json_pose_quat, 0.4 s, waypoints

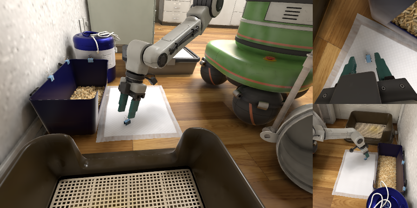R 643 189 66, 24 19 -95, 62 -78 0, 48. Camera 629 732 437, -15 -84 -52, -99 14 6
{"arm": {"position": [0.643, 0.189, 0.066], "rotation": [0.051, -0.932, -0.327, -0.148], "gripper": 0.048}}

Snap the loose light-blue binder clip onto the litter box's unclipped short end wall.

{"arm": {"position": [0.642, 0.179, 0.030], "rotation": [0.049, -0.936, -0.316, -0.148], "gripper": 0.036}}
